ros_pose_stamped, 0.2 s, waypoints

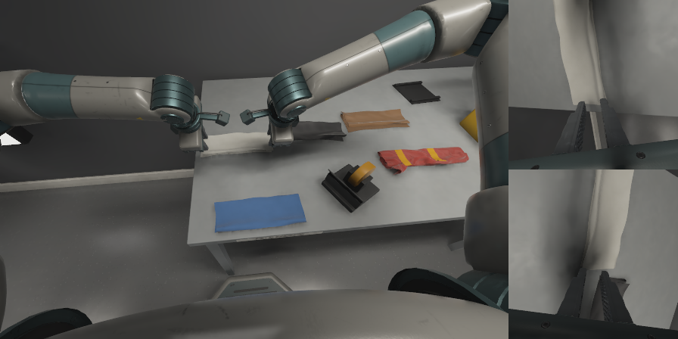R 569 -108 929, 44 0 -90, 90 0 44, 25. L 571 109 929, 44 0 -90, -90 1 -44, 26. Base. Head -6 54. Camera 128 -7 1385, 58 -6 -82, -10 -100 0
right_pose: {position: {x: 0.5686, y: -0.1082, z: 0.9291}, orientation: {x: 0.689, y: 0.688, z: 0.160, w: 0.159}}
right_gripper: {position: 0.0253}
left_pose: {position: {x: 0.5711, y: 0.1089, z: 0.9290}, orientation: {x: -0.685, y: 0.692, z: -0.160, w: 0.159}}
left_gripper: {position: 0.0257}
base: {forward: 0.0000, left: 0.0000, turn_left: 0.000}
head: {pan: -0.099, tilt: 0.949}

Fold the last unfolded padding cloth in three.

right_pose: {position: {x: 0.5741, y: -0.1079, z: 0.9283}, orientation: {x: 0.621, y: 0.757, z: 0.143, w: 0.146}}
right_gripper: {position: 0.0283}
left_pose: {position: {x: 0.5766, y: 0.1087, z: 0.9284}, orientation: {x: -0.616, y: 0.761, z: -0.145, w: 0.145}}
left_gripper: {position: 0.0287}
base: {forward: 0.0005, left: 0.0002, turn_left: 0.000}
head: {pan: -0.103, tilt: 0.947}
